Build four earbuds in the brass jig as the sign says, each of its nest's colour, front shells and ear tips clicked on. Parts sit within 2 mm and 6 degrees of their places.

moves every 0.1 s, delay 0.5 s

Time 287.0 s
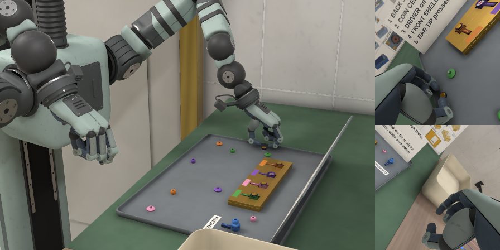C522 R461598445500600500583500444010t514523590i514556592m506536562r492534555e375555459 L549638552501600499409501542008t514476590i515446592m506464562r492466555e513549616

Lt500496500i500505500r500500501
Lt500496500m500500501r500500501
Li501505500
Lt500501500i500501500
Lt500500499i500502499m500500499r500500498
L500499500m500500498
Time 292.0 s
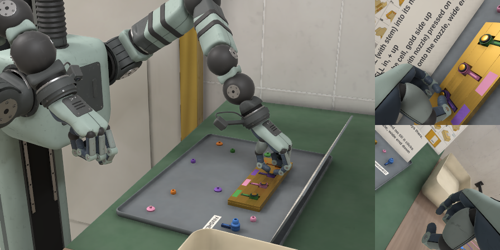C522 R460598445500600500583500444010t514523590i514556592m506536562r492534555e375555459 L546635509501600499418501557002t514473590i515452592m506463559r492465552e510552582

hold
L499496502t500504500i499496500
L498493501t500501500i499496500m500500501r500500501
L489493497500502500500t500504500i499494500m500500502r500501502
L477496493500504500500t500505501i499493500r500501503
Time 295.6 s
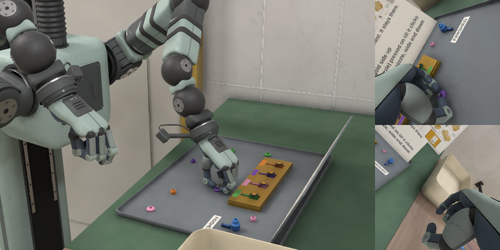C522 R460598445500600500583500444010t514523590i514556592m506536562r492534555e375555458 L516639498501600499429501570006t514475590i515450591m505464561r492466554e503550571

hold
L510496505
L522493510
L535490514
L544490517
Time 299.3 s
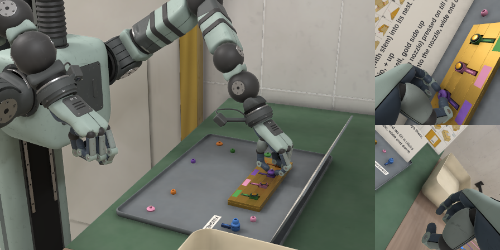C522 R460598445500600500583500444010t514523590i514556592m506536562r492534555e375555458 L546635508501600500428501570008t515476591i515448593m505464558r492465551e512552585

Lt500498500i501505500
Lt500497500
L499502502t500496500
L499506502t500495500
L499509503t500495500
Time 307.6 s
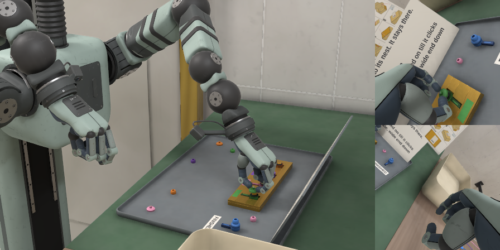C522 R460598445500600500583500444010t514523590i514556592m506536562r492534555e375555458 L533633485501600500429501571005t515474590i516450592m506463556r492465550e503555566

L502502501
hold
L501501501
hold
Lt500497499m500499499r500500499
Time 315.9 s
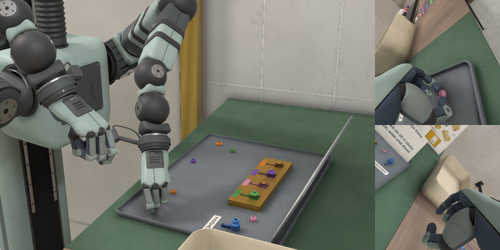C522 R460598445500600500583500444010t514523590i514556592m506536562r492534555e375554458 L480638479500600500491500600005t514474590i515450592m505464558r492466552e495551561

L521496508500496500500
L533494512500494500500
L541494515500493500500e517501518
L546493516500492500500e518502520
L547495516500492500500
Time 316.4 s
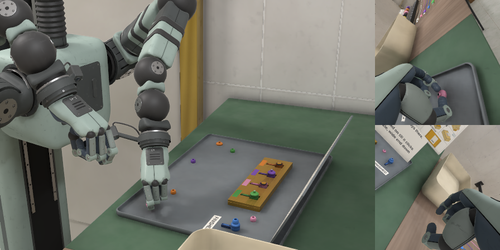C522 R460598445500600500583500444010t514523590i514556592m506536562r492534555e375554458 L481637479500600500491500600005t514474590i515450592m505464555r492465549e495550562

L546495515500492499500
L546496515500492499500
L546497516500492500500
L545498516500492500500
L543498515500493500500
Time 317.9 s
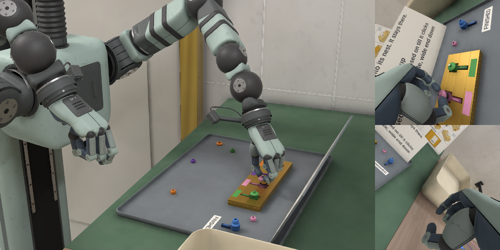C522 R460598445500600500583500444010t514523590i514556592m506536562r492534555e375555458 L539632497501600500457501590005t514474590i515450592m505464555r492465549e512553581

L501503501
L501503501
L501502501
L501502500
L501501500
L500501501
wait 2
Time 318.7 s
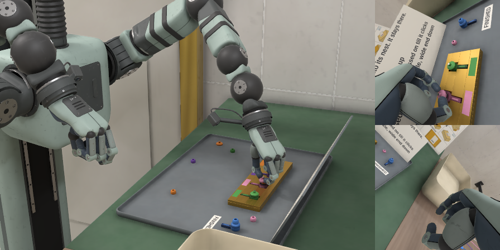C522 R460598445500600500583500444010t514523590i514556592m506536562r492534555e375555458 L540633496501600500457501590005t514474590i515450592m505464555r492465549e512554581

hold
Lt500498499i500502499
L500499501500499501500t501500500i500501500
Lt500501500i500499500
hold
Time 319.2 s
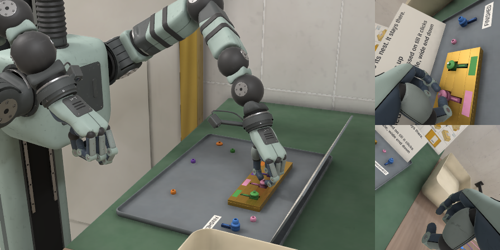C522 R460598445500600500583500444010t514523590i514556592m506536562r492534555e375555458 L540634496501600500457501590005t514474590i515450592m505464555r492465549e512555581

Lt500502500i500498500
Lt499504500i499494500m500500503r500501503
L499497502t499503500m500500505r500501504
L499495502499501500500t500498500i500503500m500500507r500501506
L500494502t501495500r500500504
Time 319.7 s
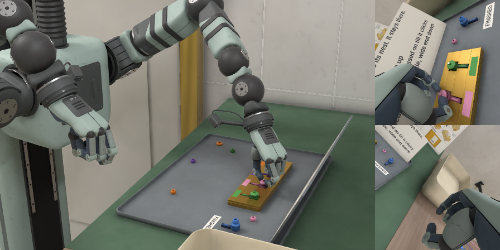C522 R460598445500600500583500444010t514523590i514556592m506536562r492534555e375555458 L540634496500600500456500590006t515475590i515450592m505464555r492465549e512555580

L500494502
Lt500496500i501506500
Li501506500
Li501506500
L499500501t500498500i501505499
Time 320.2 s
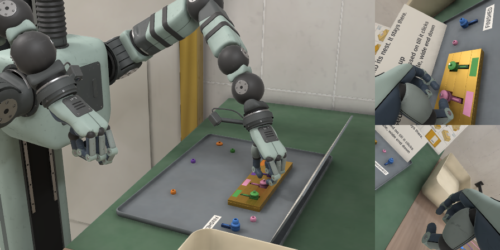C522 R460598445500600500583500444010t514523590i514556592m506536562r492534555e375555458 L540633496500600499457501590009t514477591i515447592m505464561r492467554e512554581

L499502501t500497500i500503499
L499506502t500496500
L500509503t500495500
L500512505t500495500
L499516506501500500500t500500499i499499502
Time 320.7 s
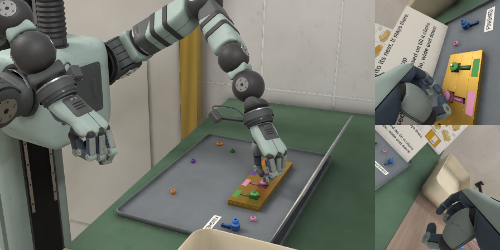C522 R460598445500600500583500444010t514523590i514556592m506536562r492534555e375555458 L540632496500600499457501590000t514472591i516455592m506464563r492466556e512554582

L500520506t500496497i500502500m500500499r500500499
L500521507m500500498r500500498
L500521507
Li500502503m500500498r500500498
Lt501495499i500503503m500500498
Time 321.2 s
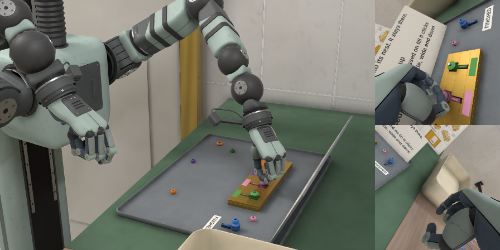C522 R460598445501600500583500444010t514523590i514556592m506536562r492534555e375555458 L540634496501600498457502590000t514468591i517459589m506464563r492466556e512554582

L500511505t501494499e503506499
L501503503i500504502r500500499
L501499502t500498499i499498503
L501495502t500505500i498489504m500500502r500500502
L501492501t499510500i497483503r500500503
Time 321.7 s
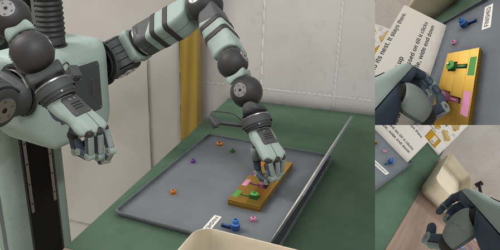C522 R460598445501600500583500444010t514523590i514556592m506536562r492534555e375555458 L540634496502600497457503590000t515469589i517459586m506464560r492466553e513555581

L500490501t499511501i498485502
L499493501m500500502
hold
Lt500501500
L500499501
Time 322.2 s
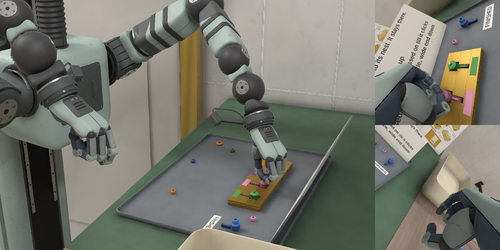C522 R461598445500600500583500444010t514523590i514556592m506536562r492534555e375555459 L540633496500600500457500590000t515470590i516453590m506464560r492466553e512555581

L499499502
L498499507500496500500
L496499514500491500500
L493499522500487500500
L491500528500483500500
L490500531500481500500
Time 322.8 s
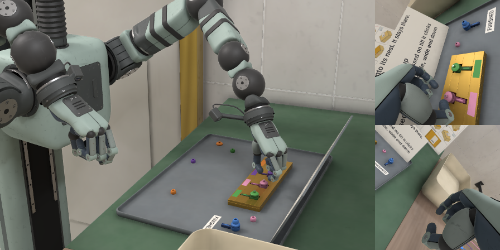C522 R460598445500600500583500444010t514523590i514556592m506536562r492534555e375555459 L540631496500600500457501590014t514479590i514442591m506464563r492466555e512554582

L490500531500482500500
L491500531500481500500
L491500531500481500500
L490501531500481500500
L490501531500481500500
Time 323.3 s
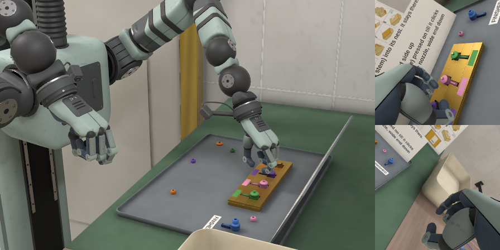C522 R460598445500600500583500444010t514523590i514556592m506536562r492534555e375555459 L537631506501600500438501579014t514479590i514442591m506464563r492466555e511549586

L490501531500481500500e495494502
L491502530500481500500
L491502530500481501500
L490503530501481501500
L490503530501482500500
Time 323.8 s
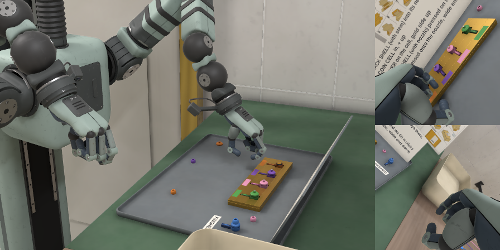C522 R460598445500600500583500444010t514523590i514556592m506536562r492534555e375555458 L532631523501600499415501552014t514479590i514442591m506464563r492466555e507543592

L490503530500482500500
L490504531500481500500
L491504530500481500500
L491503528500482500500
L492503526500484500500
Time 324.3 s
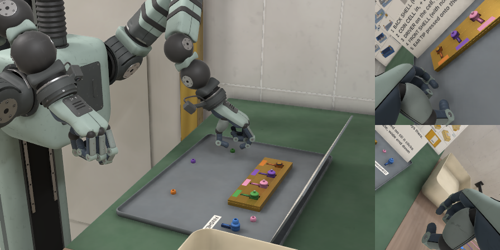C522 R460598445500600500583500444010t514523590i514556592m506536562r492534555e375555458 L528633539500600499402501519014t514479590i514442591m506464563r492466555e503539592

L494503521500488500500
L495502515500491500500
L497501508
L499500503
hold
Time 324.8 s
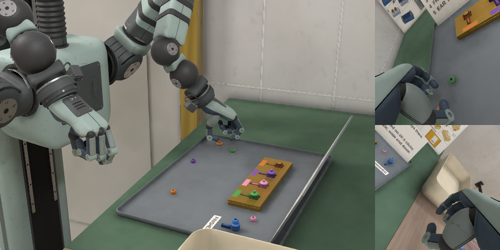C522 R460598445500600500583500444010t514523590i514556592m506536562r492534555e375555458 L523635555501600499401501485014t514479590i514442591m506464563r492466555e500537591

hold
L500502501t500498500i500501500
L500505501t500497499i500503499m500500499r500500499
L500508501t500499500i500501500m499500500r500500501
L499509501i500501500r500500501
L499506501t500498499i500503499m500500498r500500499
Lt501500500i500500501m500499500r500500499
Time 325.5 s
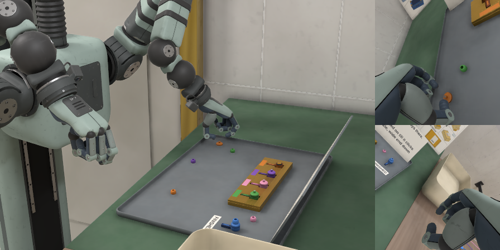C522 R460598445500600500583500444010t514523590i514556592m506536562r492534555e375555458 L521636560501600499403501474014t514479590i514442591m506464563r492466555e499536591

L500500501500499500500t500498500i500502500m500500499
L500500501t500500501i500500501m500500501r500500501e504503501
Lt500496500i500504500
Lt500496500i500505500
hold
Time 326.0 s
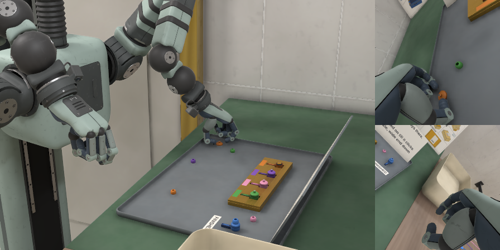C522 R460598445500600500583500444010t514523590i514556592m506536562r492534555e375555458 L522639560501600499403501475011t514477590i514444591m505464562r492466556e501538588

Lt500498500i501505500
Lt500502500i500501500
Lt500500499i500503498m500500499r500500499
Lt501498498i501503498m500500497r500500497
Li501504498
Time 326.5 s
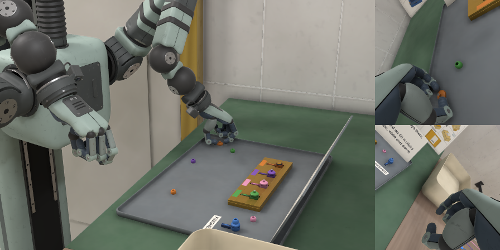C522 R460598445500600500583500444010t514523590i514556592m506536562r492534555e375555458 L522639560501600499404501474006t514474590i515447592m505464562r492466556e501539588

L499498501t501497499m500500497
L499497501m500500497r500500498
L500494501r500500498
L500492501t500496499m500500498r500500498
L500494501
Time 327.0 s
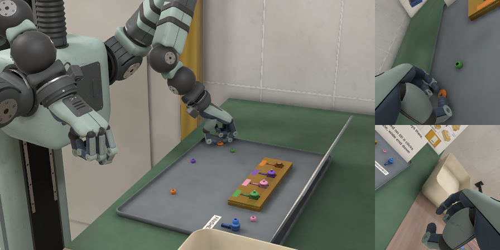C522 R460598445500600500583500444010t514523590i514556592m506536562r492534555e375555458 L522639560501600499404501474005t514474590i515450591m505464561r492466555e501539588

Lm500499498r500499498
hold
hold
L506498493500504500500
L513496484500508500500
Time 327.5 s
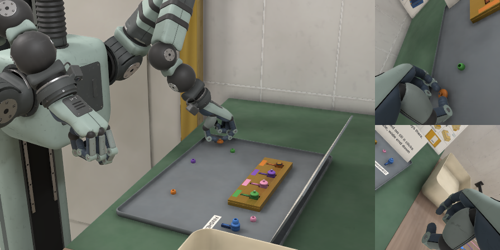C522 R460598445500600500583500444010t514523590i514556592m506536562r492534555e375555458 L522637560501600499404501474005t515475590i515450591m505464557r492466551e500538590

L521494474500512500500
L527493467500515500500
L530493464499517500500
L530494464499517500500
L530495464500517500500
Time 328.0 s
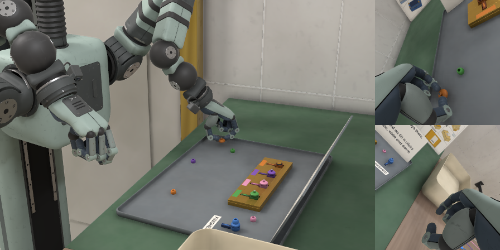C522 R460598445500600500583500444010t514523590i514556592m506536562r492534555e375555458 L523636558501600500403501478005t515474591i515450591m505463555r492465549e500537590

L529496464500517500500
L527498466499516499500
L525499470499515499500
L519499477500512500500
L513499484500508500500
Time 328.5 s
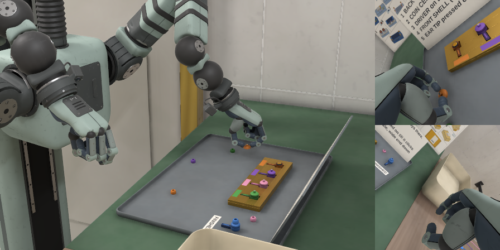C522 R460598445500600500583500444010t514523590i514556592m506536562r492534555e375555458 L538633539500600500400500506005t515474591i515450591m505463555r492465549e504541590

L506500492499504499500
L501500498
hold
L500499502
hold
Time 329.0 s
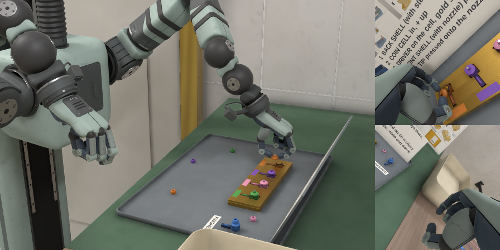C522 R461598445500600500583500444010t514523590i514556592m506536562r492534555e375555458 L551632522500600500405500532005t515474591i515450591m505463555r492465549e508547585

L500502501
L500504501
L500504502
L501502502
L501501502
L501501502
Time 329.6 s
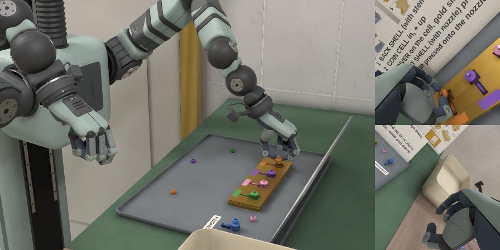C522 R460598445500600500583500444010t514523590i514556592m506536562r492534555e375555459 L552632520501600499406501534005t515474591i515450591m505463555r492465549e508548585

L500501501
hold
hold
hold
L499500501500501500500t500497498i500502499
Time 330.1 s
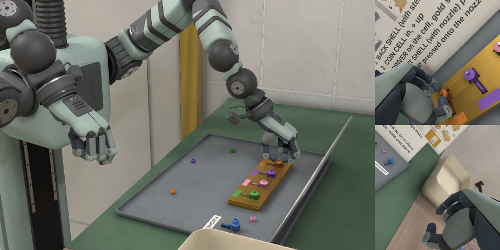C522 R460598445500600500583500444010t514523590i514556592m506536562r492534555e375555458 L553634521501600499406501534005t515474591i515450591m505463555r492465549e509548584

Lt500499499i500501500
L500499501500501500500t500501500i500499500
L500499501
Lt500502501i500499500
Lt500504500i499495500m500501503r500501503
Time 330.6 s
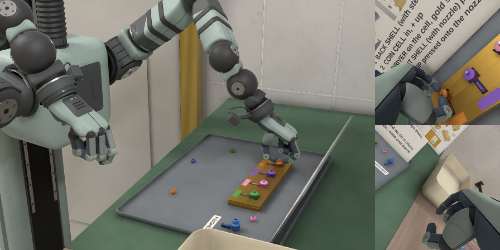C522 R460598445500600500583500444010t514523590i514556592m506536562r492534555e375555458 L553634521501600499406501534005t515474591i515450591m505463555r492465549e509549584

L499497501500499500500t500503500i499495500m500500505r500501504
L499495501t500497500i500502500m500500507r500501506e502501501
L499494501t500495500m500500505
L500495501
L500496501t500496500i501505500
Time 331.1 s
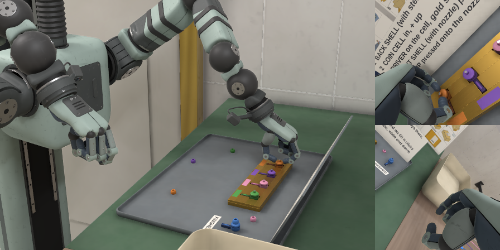C522 R460598445500600500583500444010t514523590i514556592m506536562r492534555e375555458 L553634520501600500406501535007t514475591i515449591m505463555r492465549e509549584

Li500505500
Li500505500
L499500501t500498500i500505500
L499502501t500496500i501504500
L499506502t500496500
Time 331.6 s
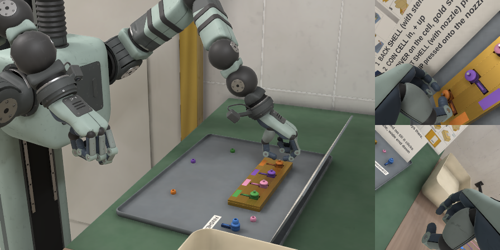C522 R460598445500600500583500444010t514523590i514556592m506536562r492534555e375555458 L552632520501600500406501534005t514474591i515449592m505463562r492466555e509548585

L499509503t500495499
L498512503t500495499
L498515504t501497498i500502500
L497519505t501491495i501507497m500500498r500500498
L497520505501500502500t501495497i500505499m500500497
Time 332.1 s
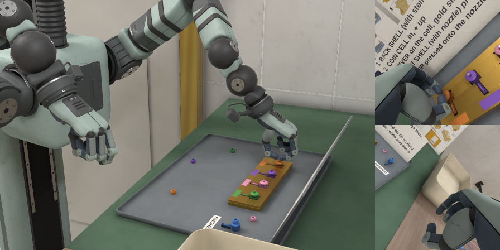C522 R460598445500600500583500444010t514523590i514556592m506536562r492534555e375555458 L552632520501600500406501534000t515470591i516456592m505464562r492466556e509548585

L497520505t501496499i500502502r500500498
hold
L498518505
L499511504
L500503502i500501503
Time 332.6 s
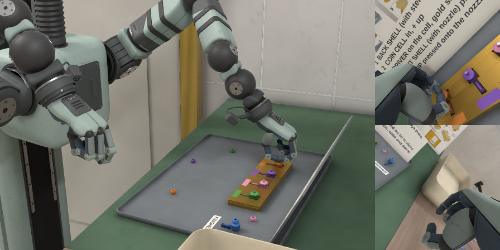C522 R460598445501600500583500444010t514523590i514556592m506536562r492534555e375554458 L552634520503600498406503534000t514468590i517459588m505463562r492466555e510549585

L501499501t500499500i499497504m500500501
L501495501t500505501i498488504m500500502r500500501
L501492501t500510501i498483503m500500503r500500502
L500490501t500510502i498485502
Lt500507501i499492501
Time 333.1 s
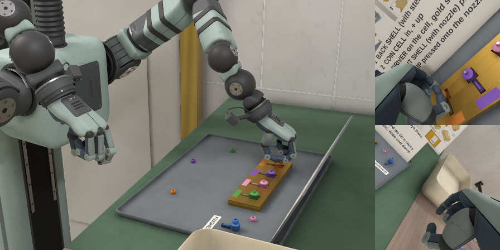C522 R460598445500600500583500444010t514523590i514556592m506536562r492534555e376554458 L552634520502600498406502534000t514469590i517459586m505463559r492466553e510549585

Lt500503499
hold
hold
L496499492500502500500t500498500i500502500
L492499482500505500500t500498500i500503499
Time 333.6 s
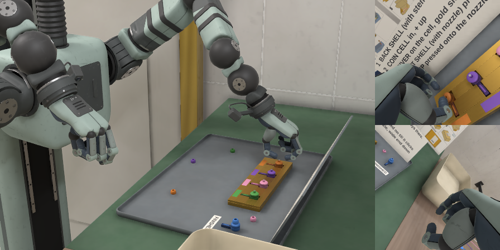C522 R461598445500600500583500444010t514523590i514556592m506536562r492534555e375555458 L553631520501600499406501534010t514477591i515445591m505464562r492466555e509548585

L487499470500509500500t500493498i500507497m500500498r500500498
L484499462500511500500t500498500i500501500m499500500r500500501
L483500459500512500500t500497499i500503499m500500499r500500499
L483499459499512500500t500502501i500498501m500500501r500500501
L483498460499512500500
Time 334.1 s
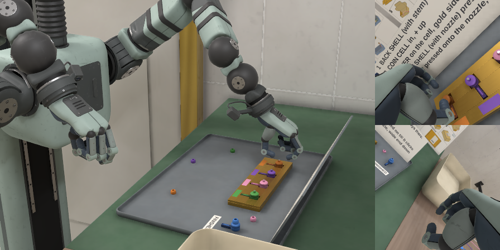C522 R460598445500600500583500444010t514523590i514556592m506536562r492534555e375555458 L552631518501600500407501536013t514479591i515443592m505463562r492466555e509548584

L483497460500512499500
L482500459500512500500
L483503460499511500500
L484508462499511500500
L485512465500510500500
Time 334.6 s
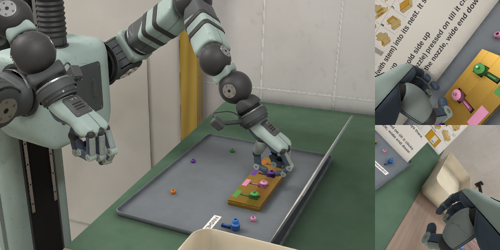C522 R460598445500600500583500444010t514523590i514556592m506536562r492534555e375555458 L543631496500600500417500555008t514475590i515446591m505464562r492466555e504551572

L489511474500508500500
L492507482499506500500
L496502492
L499500499
hold
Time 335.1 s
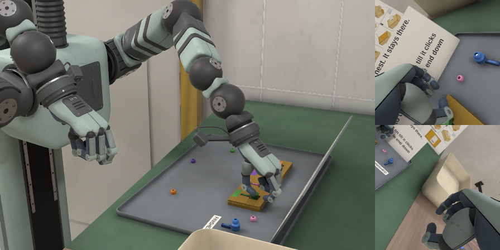C522 R460598445500600500583500444010t514523590i514556592m506536562r492534555e375554458 L533633474500600500430500572010t514477590i515445591m505464562r492466555e498558558

hold
L499502502t500498500i500501500
L499505502t500499500
L500505501t500498500m500500499r500500499
L500504501t500498500i500502500m500500501r500500501
L499503502t500499500i500501500m500500499r500500499
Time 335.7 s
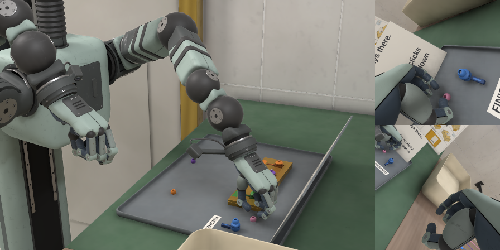C522 R460598445500600500583500444010t514523590i514556592m506536562r492534555e375554458 L530636467500600499436500577010t514477590i515445591m505464562r492466555e495565551

L499502502i500501500m500500499
Lt500501500m500500501r499500500
Lt500500499i500501500m500499500r500500499
Lt501500500m500500501r500500501
Lt500496500i500504500
